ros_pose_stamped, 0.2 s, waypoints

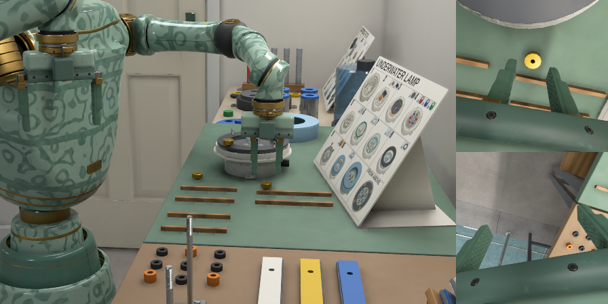R 358 -371 1037, -1 0 -100, 67 75 -1, 110. L 591 25 868, -1 0 -100, 95 32 -1, 40. Base. Camera 1089 -1316 1319, -39 88 -28, 91 40 0
right_pose: {position: {x: 0.3581, y: -0.3711, z: 1.0375}, orientation: {x: -0.356, y: -0.934, z: 0.003, w: 0.003}}
right_gripper: {position: 0.1100}
left_pose: {position: {x: 0.5913, y: 0.0246, z: 0.8682}, orientation: {x: -0.582, y: -0.813, z: 0.004, w: 0.001}}
left_gripper: {position: 0.0396}
base: {forward: 0.0000, left: 0.0000, turn_left: 0.000}

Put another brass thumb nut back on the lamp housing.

right_pose: {position: {x: 0.3581, y: -0.3709, z: 1.0375}, orientation: {x: -0.356, y: -0.934, z: 0.003, w: 0.003}}
left_pose: {position: {x: 0.5925, y: 0.0257, z: 0.8496}, orientation: {x: -0.583, y: -0.812, z: 0.004, w: 0.001}}
base: {forward: 0.0000, left: 0.0001, turn_left: 0.000}
